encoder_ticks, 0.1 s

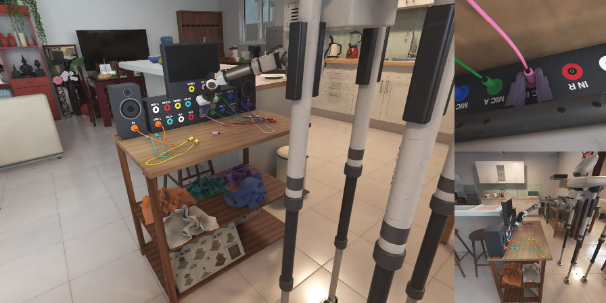R joints 43 92 -106 88 65 -54 58, 917 -1 853, 53 -1 -85, 0 100 -1, 18. Torso joints 655. Base. Camera -313 671 1209, 77 -51 -39, -57 -82 -5
2534,3097,841,3053,2783,1438,2703,18,655,0,0,2048

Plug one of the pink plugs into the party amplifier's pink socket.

2536,3098,842,3056,2781,1437,2706,29,655,0,0,2048
